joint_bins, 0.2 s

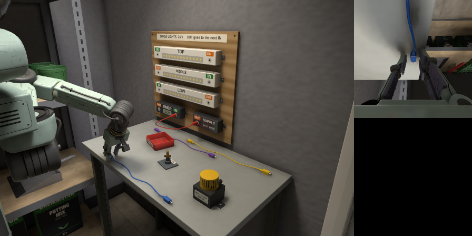R joints -80 109 95 139 -81 -97 -143, 550 186 829, 5 51 -86, -100 9 0, 28. Torso joints 610. Base. Camera 80 -639 1323, 68 64 -35, 68 -73 -2

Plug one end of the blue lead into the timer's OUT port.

128 128 129 128 129 129 128 59 128 128 128 128
